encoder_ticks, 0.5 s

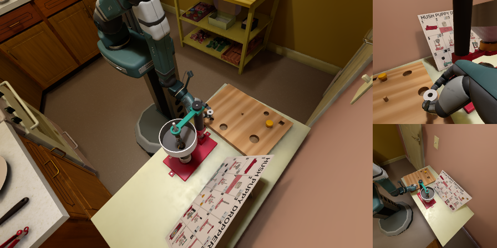R joints -92 52 131 -62 63, 9 509 91, -55 53 -65, 69 72 0, 14, tips 16 26 124, 15 66 125, 7 44 64. Torso joints 668. Base. Camera 380 820 788, -31 -43 -85, -68 73 -11
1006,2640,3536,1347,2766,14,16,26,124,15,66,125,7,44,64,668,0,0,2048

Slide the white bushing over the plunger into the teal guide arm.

1083,2400,3657,1490,2762,0,16,38,121,17,55,122,7,45,63,668,0,0,2048
